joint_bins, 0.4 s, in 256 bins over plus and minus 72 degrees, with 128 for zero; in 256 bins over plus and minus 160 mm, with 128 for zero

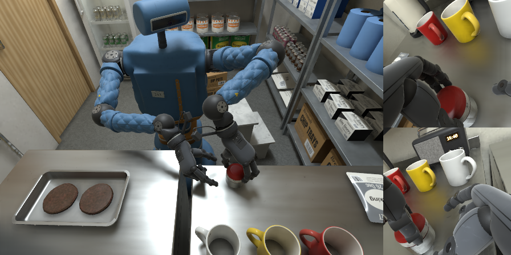R joints 89 -1 -72 75 -140 51 -74, 649 210 47, 3 82 -57, 99 -9 -6, 53, tips 17 -1 124, 28 93 125, 6 44 75, -13 40 66. L joints -45 146 58 90 80 -85 102, 654 285 57, 0 0 -100, -64 -77 0, 54, tips 16 -11 124, 27 -82 125, 6 -82 124, -13 -42 57. Torso joints 218. Camera 1009 182 600, -71 -6 -70, -4 100 -5

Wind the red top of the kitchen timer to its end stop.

128 127 128 127 127 127 128 140 128 128 128 128 128 128 128 128 128 128 128 128 128 128 128 128 128 128 128 105 128 135 130 129 125 128 128 125 129 128 128 128 128
